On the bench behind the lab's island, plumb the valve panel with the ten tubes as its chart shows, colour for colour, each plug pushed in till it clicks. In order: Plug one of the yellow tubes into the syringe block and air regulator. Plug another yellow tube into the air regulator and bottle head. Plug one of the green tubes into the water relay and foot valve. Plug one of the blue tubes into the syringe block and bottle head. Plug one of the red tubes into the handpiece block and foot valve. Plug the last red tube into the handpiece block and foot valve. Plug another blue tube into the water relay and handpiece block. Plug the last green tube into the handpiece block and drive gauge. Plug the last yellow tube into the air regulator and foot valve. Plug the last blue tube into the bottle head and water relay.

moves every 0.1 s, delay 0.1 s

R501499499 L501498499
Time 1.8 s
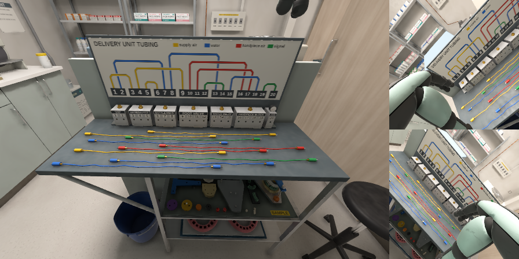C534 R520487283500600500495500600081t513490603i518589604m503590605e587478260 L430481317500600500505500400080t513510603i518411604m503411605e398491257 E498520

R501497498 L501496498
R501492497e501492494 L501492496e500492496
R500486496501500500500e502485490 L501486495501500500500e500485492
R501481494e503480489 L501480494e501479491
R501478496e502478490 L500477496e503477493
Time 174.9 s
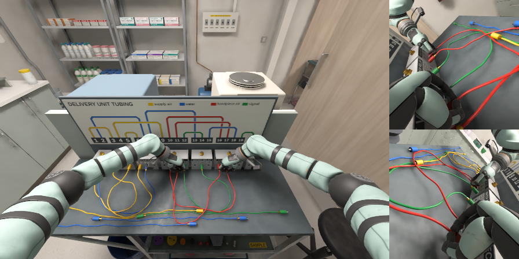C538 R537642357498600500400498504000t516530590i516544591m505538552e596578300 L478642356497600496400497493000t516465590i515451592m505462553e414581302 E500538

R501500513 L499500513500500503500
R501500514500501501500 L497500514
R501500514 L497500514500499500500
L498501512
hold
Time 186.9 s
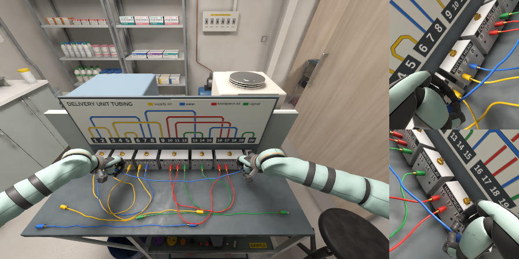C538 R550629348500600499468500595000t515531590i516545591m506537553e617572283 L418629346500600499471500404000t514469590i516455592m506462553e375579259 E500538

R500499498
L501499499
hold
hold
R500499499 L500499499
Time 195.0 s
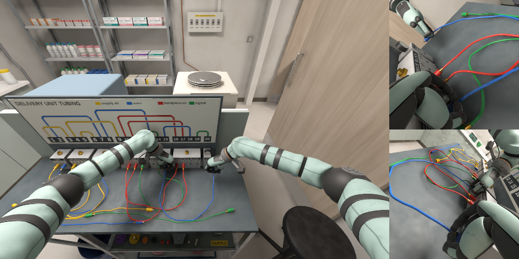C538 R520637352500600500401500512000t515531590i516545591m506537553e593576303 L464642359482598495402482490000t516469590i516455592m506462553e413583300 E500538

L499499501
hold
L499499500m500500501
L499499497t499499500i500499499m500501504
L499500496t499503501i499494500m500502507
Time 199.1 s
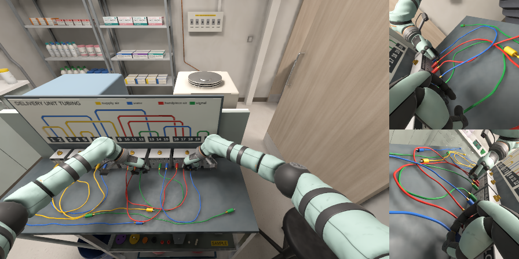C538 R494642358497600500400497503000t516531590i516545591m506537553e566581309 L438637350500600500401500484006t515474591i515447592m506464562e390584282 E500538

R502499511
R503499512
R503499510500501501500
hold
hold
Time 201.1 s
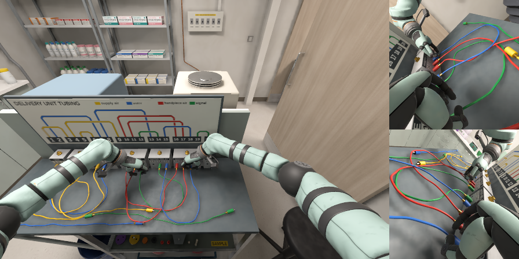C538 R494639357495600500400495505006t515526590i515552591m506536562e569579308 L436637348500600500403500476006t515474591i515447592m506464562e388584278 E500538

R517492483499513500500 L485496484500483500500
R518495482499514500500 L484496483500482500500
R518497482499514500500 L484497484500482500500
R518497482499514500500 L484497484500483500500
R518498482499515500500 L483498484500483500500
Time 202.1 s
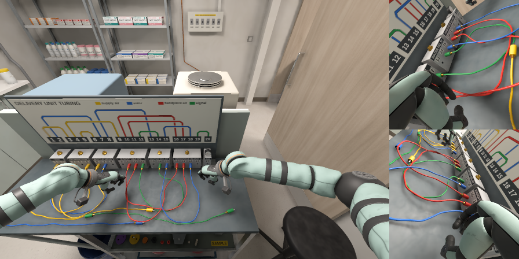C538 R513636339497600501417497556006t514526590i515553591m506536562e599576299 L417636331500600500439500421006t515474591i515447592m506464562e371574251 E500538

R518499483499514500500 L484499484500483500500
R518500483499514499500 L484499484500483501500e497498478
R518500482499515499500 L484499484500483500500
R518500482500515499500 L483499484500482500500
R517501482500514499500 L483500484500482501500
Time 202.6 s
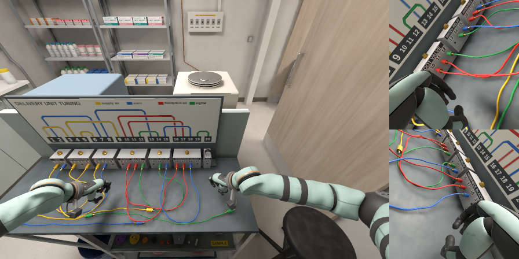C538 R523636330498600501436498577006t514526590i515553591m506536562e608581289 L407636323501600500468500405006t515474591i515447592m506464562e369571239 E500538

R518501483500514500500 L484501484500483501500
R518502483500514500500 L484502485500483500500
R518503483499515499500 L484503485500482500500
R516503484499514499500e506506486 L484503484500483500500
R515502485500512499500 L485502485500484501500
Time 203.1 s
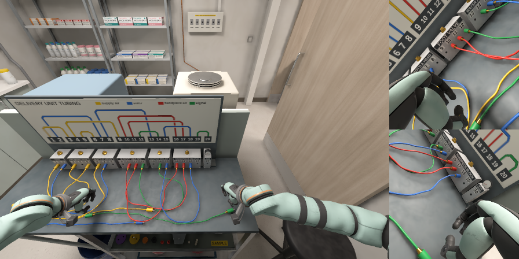C538 R533637321499600500460499592006t514526590i515553591m506536562e613586278 L398638314501600500502500400006t515474591i515447592m506464562e370573227 E500538

R512502488500509499500 L488502488500487501500
R508501492500506499500 L492501492500491500500
R504500496500503500500 L497499496
L499499499500499501500
L500499500
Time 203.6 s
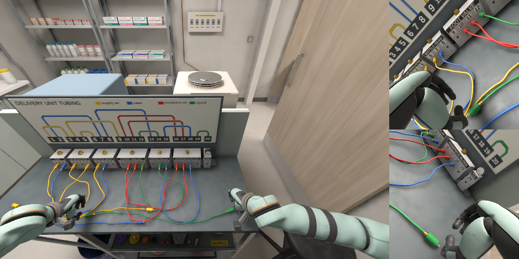C538 R537638317500600500472500596006t514526590i515553591m506536562e616588273 L393639310501600500519500402006t515474591i515447592m506464562e372575220 E500538

hold
hold
hold
L502498500
R501500500
hold
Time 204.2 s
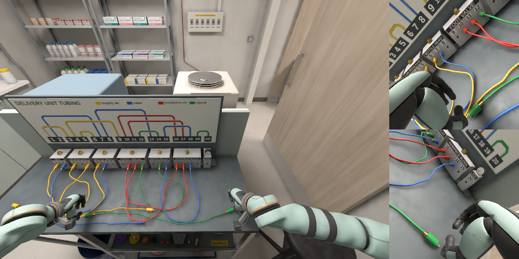C538 R537639317500600500472500596006t514526590i515553591m506536562e616588273 L393639310500600500520500402006t515474591i515447592m506464562e372576220 E500538

hold
hold
R497503498500499500500 L504503499
R493509496500498500500 L507509499
R490514495500497500500 L510514499500501500500
R488518494500497500500 L512517500500502500500
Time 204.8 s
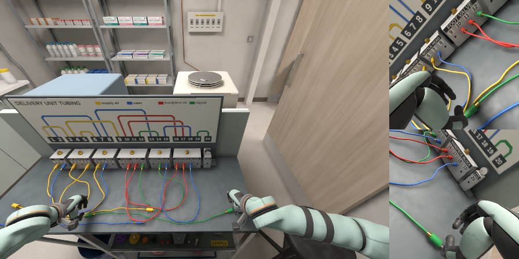C538 R536641317500600500470500595006t514526590i515553591m506536562e614589272 L394641310500600500519500402006t515474591i515447592m506464562e373578220 E500538

R491519496500497500500 L510517500
R495518497 L506516499
R498514498 L503514499
R501510499 L502510499
L501505499
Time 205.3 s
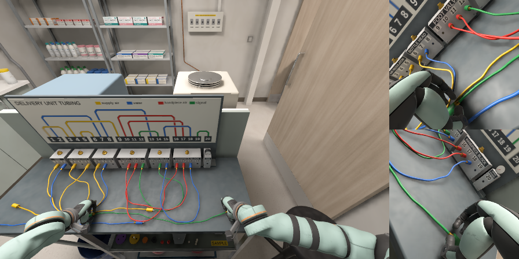C538 R532651315500600500466500594006t514526590i515553591m506536562e610595271 L399651310500600500518500402006t515474591i515447592m506464562e378587220 E500538

hold
R500499500
hold
hold
hold
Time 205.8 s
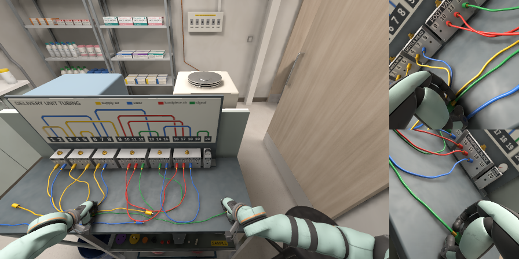C538 R532653315500600500466500594006t514526590i515553591m506536562e610596271 L399652310500600500518500402006t515474591i515447591m506464562e378588220 E500538

L500498499i500499500
L499498500
hold
hold
hold
Rt500505500i500496500 Lt500495499i501505500
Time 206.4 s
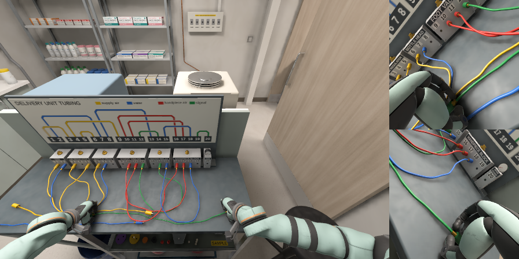C538 R532653315500600500466500594006t514526590i515553591m506536562e610596271 L398652310500600500518500402007t515474591i515447591m506464562e378587220 E500538

hold
Ri500496500 Li500505500
Rt500503500i500495500 Lt500498500i500505500
Li500505500
Rt500502500i500495500 L501499499t500498500i501505500
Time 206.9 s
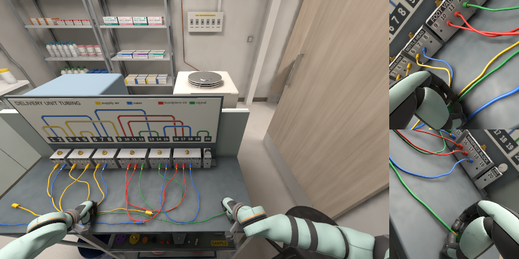C538 R532653315500600500466500594000t514530590i515548591m506536562e610596271 L398652310500600500518500402000t515470590i515452592m506464562e378587220 E500538

Rt500499500i500499500 Lt500502500i500501500
Rt501502498i501497498m500500499 Lt500498499i501503499m500500499
Rt501505497i501495497m500500497 Lt500496498i501504497m500500498
Li501504498m500500497
Rm500500497
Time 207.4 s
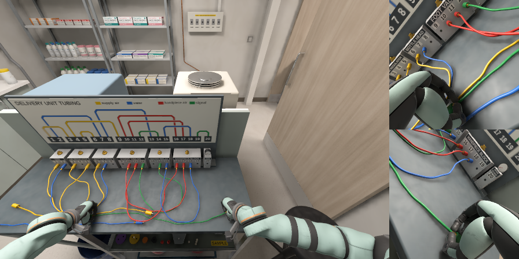C538 R532653315500600500466500594000t515531590i516546591m506537561e610596271 L398652310500600500518500402000t515470590i516455592m506464562e378587220 E500538

Rm500500497 Lt500495498i500505498m500500497
Li500505497m500500497
Ri501495498m500500497
R500494498e501496504 L501494499t501494498m500500497
R498487497m500500497 L503485498
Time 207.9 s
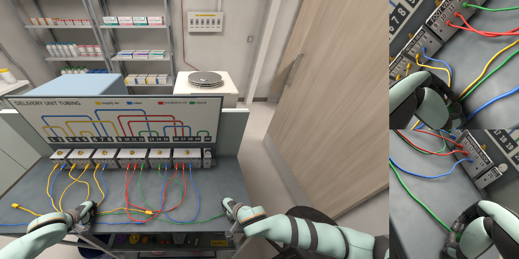C538 R532653315500600500466500594000t515531590i516545591m506537557e610596271 L398652310500600500518500402000t515470590i516456592m506464557e378587220 E500538

R498481497499501502500 L505479498500503497500
R499476496498502507500 L506477498499507492500i501506497m500500498
R501476496497504511500 L505478498499509488500
R503480498496505514500t501505498i501495497m500501499 L504481498500510486500
R505482499496505515500 L504483499500511486500m500499499
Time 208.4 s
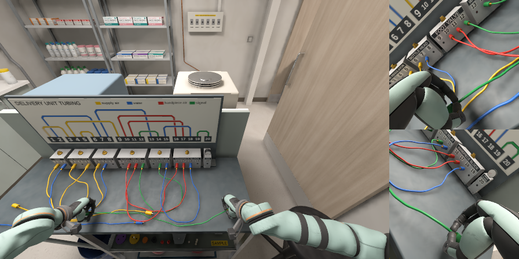C538 R531643313490600497470500595000t515531590i516545592m506537554e614592271 L401643309511599499509498400000t515469591i516455592m506464554e372576221 E500538

R505483498496506515500 L504484499500512485500
R507483494497503514500 L506484496500512485500
R512481486497498513500 L506484495500511488500
R518480477497493509500 L511483488500513491500e499486500
R522482470498487504500 L521481476500516494500e500492487
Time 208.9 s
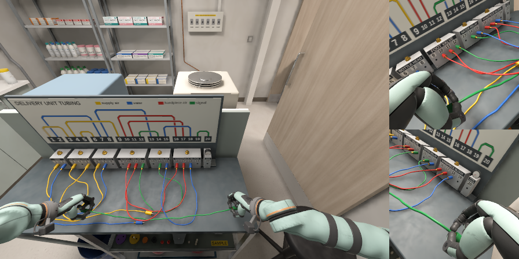C538 R534633310464593491475500597000t515531590i516545592m506538553e624582263 L404634308535593494487499401000t515469591i516456592m506463553e365552231 E500538

R526482471500485501500 L527480469500517498500
R529481480501486499500 L531479469500518500500
R528482499501491497500 L531480488501513501500
R525486524501498495500 L527483518501505504500e499489530
R519493541502502493500 L521490540502499506500e498513532
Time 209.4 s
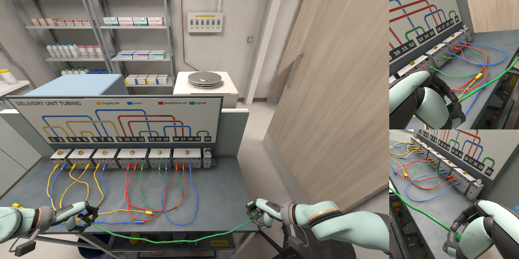C538 R548623300466592483454500589000t515531590i516545592m506538553e634554257 L418624297535592484459500409000t515469591i516456592m506463553e365543230 E500538

R513501547503504491500 L516498550503496508500
R508507547504504491500 L512505551504495510500
R506509545505504490500 L509508550505495511500
R506510544505504489500 L507510549506496511500
R506511544505504489500e486516528 L507512549505496511500
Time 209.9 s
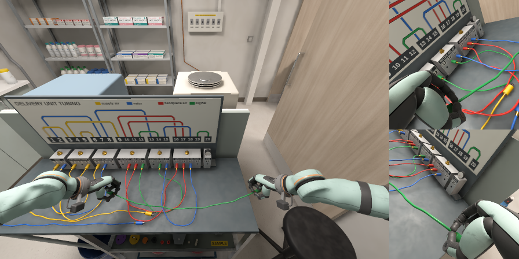C538 R555625324480597490460501592000t515531590i516545592m506538553e630556267 L426625321520598491464498407000t515469591i516456592m506463553e367562246 E500538

R505512545505503490500 L511512548505497511500
R505512546505501490500 L517512546505501510500
R504511537504496491500 L525509535504507508500
R503508522503489494500 L534506518503513504500
R502504508502485498500 L539503506502516501500
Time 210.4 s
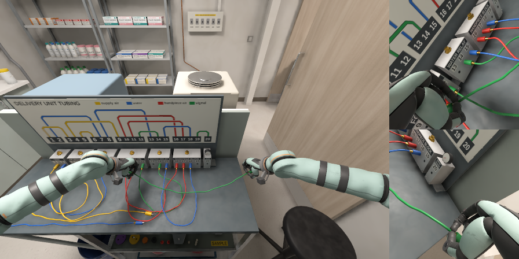C538 R558632348498600498461501592000t515531590i516545592m506538553e621564282 L433632347501600498463499407000t515469591i516456592m506463553e379580267 E500538

R501501502502484499500 L540500500501518500500
R501501500501483500500 L539500499501518500500
R500502500500483500500 L538501500500518500500
R500502501500484500500 L538501501500518500500
R500502500500484500500 L539501502500518499500
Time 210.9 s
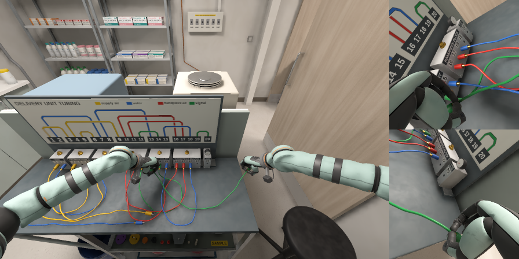C538 R558634352500600500435500576000t515531590i516545592m506538553e619561286 L455634349499600500434499425000t515469591i516456592m506463553e389584280 E500538

R500501500500483500500 L539501501500518499500e525507519
R500501499500483500500 L538500500500518500500
R500500499501483500500 L538500500500518500500
R500501499501483500500 L538501499500518499500
R500501500500483500500 L538500500500518499500
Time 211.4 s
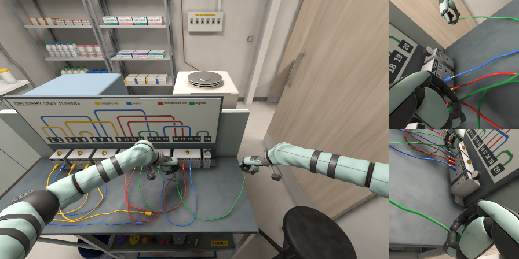C538 R558636352500600500414500551000t515531590i516545592m506538553e618562287 L477635350499600499412499452000t515469591i516456592m506463553e403587291 E500538

R499501500500483500500 L538501500501518500500
R499501500500484500500 L537501501501517500500
R499501500500484500500 L536502501500517500500
R499500499500487500500 L529505502500514500500
R500500499500491500500 L517511506500508499500
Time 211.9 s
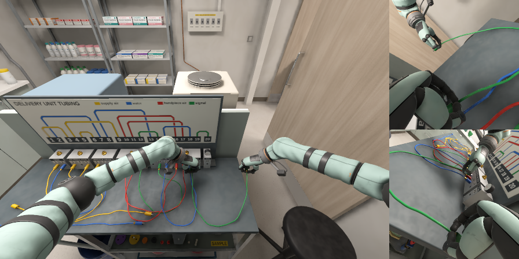C538 R558637352500600500402500521000t515531590i516545592m506538553e613568290 L498637351499600500401499485000t515469591i516456592m506463553e422587301 E500538

R499499499500494499500 L506510506
L500504502501500500500
L499500499501500500500
hold
hold
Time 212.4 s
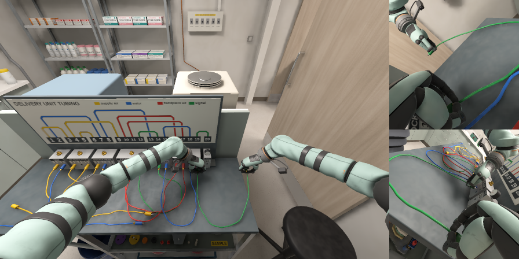C538 R558638352500600500401500512000t515531590i516545592m506538553e612569291 L503641354500600500400500493000t515469591i516456592m506463553e430587302 E500538

L499498499
hold
L498498499
R498498499 L497498499
L498498499
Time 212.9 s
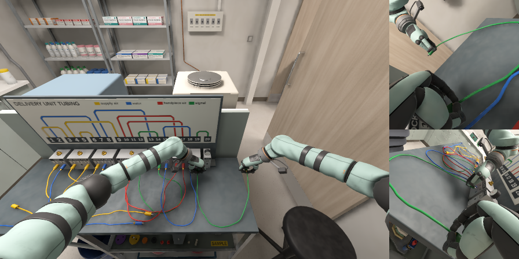C538 R558638352500600500401500512000t515531590i516545592m506538553e611569291 L502641354500600500400500493000t515469591i516456592m506463553e430587302 E500538

hold
hold
L500500500497500500500
L501501500494500500500
L502502500494500500500
L502501500494500500500
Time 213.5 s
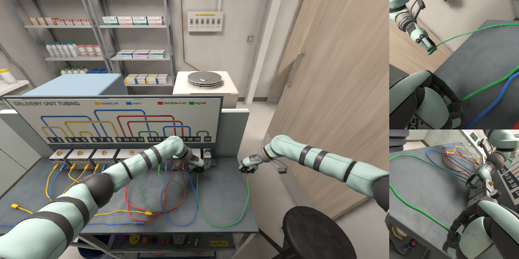C538 R558638352500600500401500512000t515531590i516545592m506538553e612569291 L503642354500600495400500493000t515469591i516456592m506463553e432587303 E500538

hold
L499499499
hold
hold
hold
hold
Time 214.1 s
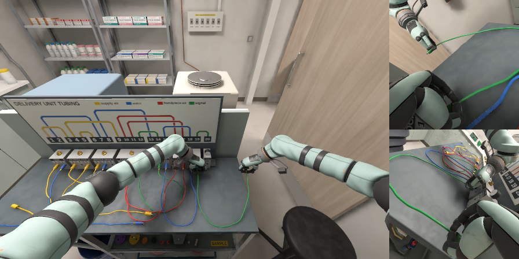C538 R558638352500600500401500512000t515531590i516545592m506538553e611569291 L503643354500599490400499493000t515469591i516456592m506463553e435586303 E500538

hold
L499498498
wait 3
L499499500
L498499501
L498498502
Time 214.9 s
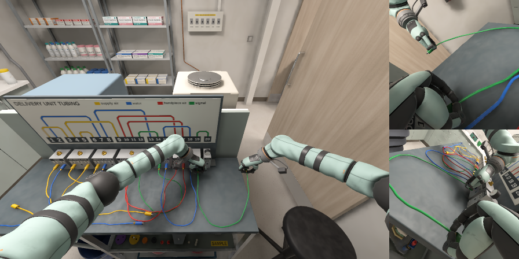C538 R558638352500600500401500512000t515531590i516545592m506538553e612569291 L503643354500599490400499493000t515469591i516456592m506463553e435586303 E500538

L498498503
L499498503
L499498502
L499498502
L499497503
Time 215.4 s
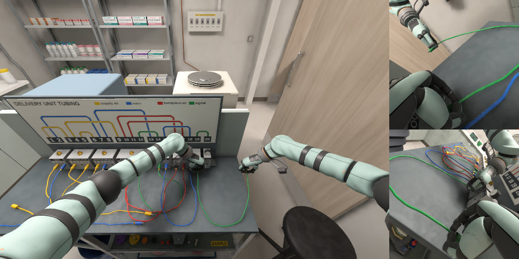C538 R558638352500600500401500512000t515531590i516545592m506538553e611569291 L503643356500599490400499493000t515469591i516456592m506463553e437585304 E500538

L499495504500500504500
L498494505500500508500
L498496508500500511500
L498498510500499512500
L498498511500499508500
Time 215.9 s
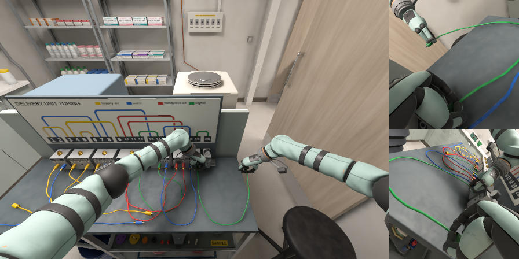C538 R558638353500600500401500512000t515531590i516545592m506538553e611569292 L503642359488599489401487493000t517469591i516455593m506463553e442581308 E500538

L496498513
R498499502500500500500 L496499511
hold
hold
L496499509
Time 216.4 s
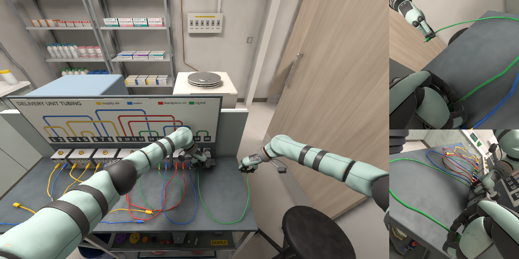C538 R558637354500600500401500512000t515531590i516545592m506538553e611569294 L503642362483598489402482493000t517470591i516456592m506463553e448578310 E500538

L496499505
L497499501
L497499500
hold
hold
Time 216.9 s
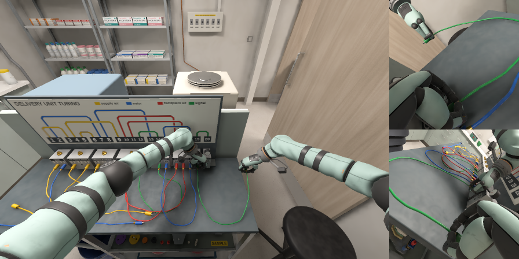C538 R558638353500600500401500512000t515531590i516545592m506538553e611569292 L503642360483598489402482493000t517469591i516456592m506463553e445579308 E500538

hold
hold
L497500502506501500500t499492496i502507495
L496502504510502500500t499490495i502509494
L496502507507501500500i501510494
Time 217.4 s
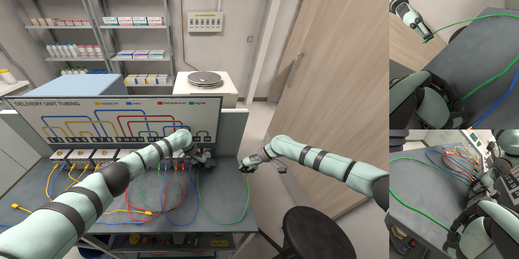C538 R558638353500600500401500512000t515531590i516545592m506538553e611569292 L502642360483598495402482493000t517469591i518456592m506463553e443580308 E500538

L497502510t498490495
L496502511
hold
hold
hold
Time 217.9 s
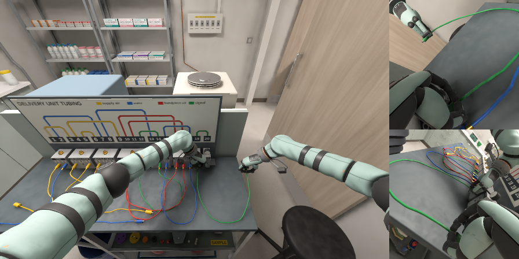C538 R558637354500600500401500512000t515531590i516545592m506538553e611569294 L502642363483599500402483493000t518469590i517456592m506463553e443581310 E500538

L496501506
L496500501
L497500500
hold
hold
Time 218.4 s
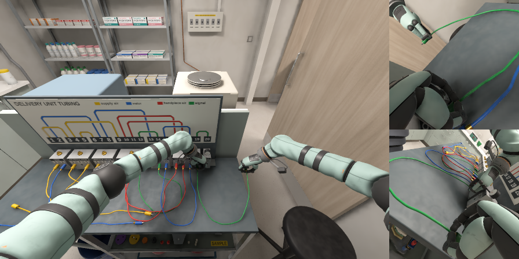C538 R558638353500600500401500512000t515531590i516545592m506538553e611569292 L502642360483599499402483493000t517469590i517456592m506463553e440581307 E500538

hold
L497500501
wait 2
L497500502
L496501506
L496501512
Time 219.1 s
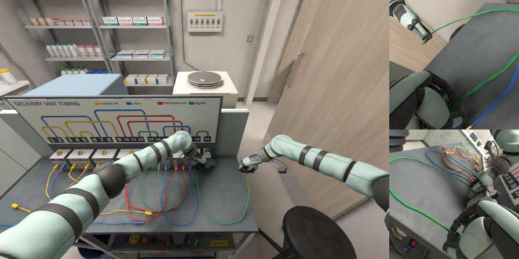C538 R558638353500600500401500512000t515531590i516545592m506538553e611569292 L502642360483599499402483493000t517469590i517456592m506463553e440581307 E500538

L496502515
L495502515
L495502515
hold
L499503506499500500500 B500500500
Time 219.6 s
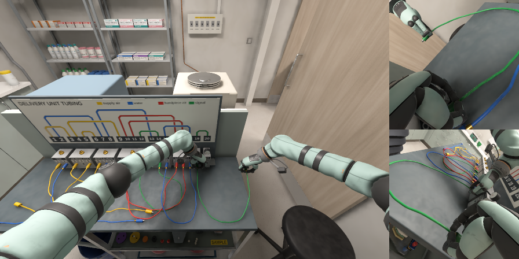C538 R558637355500600501401500512000t515531590i516545592m506538553e611569295 L502643364483599500402483493000t518469590i517456592m506463553e444581311 E500538

L499502506
hold
hold
hold
L496502508500499500500
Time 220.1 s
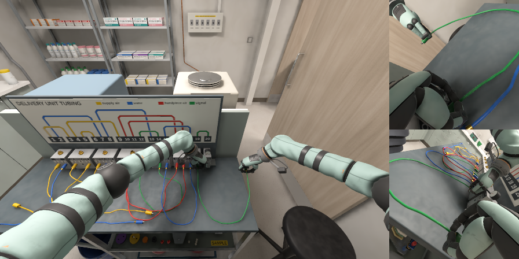C538 R558637354500600500401500512000t515531590i516545592m506538553e611569293 L503643362483599499402483494000t518470590i517457592m506463553e443581309 E500538

L494502511501498500500
L493503518
L493504525
L499502506499500500500
L499502505
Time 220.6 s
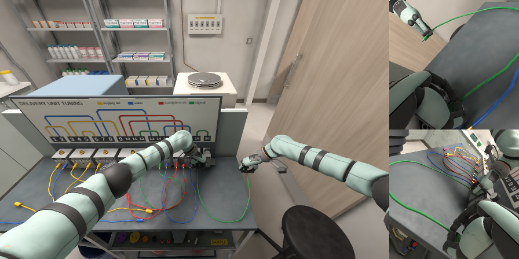C538 R558636355500600501401500512000t515531590i516545592m506538553e611569297 L503643365483599500402483493000t518470590i517457591m506463553e446581312 E500538

hold
hold
hold
hold
hold
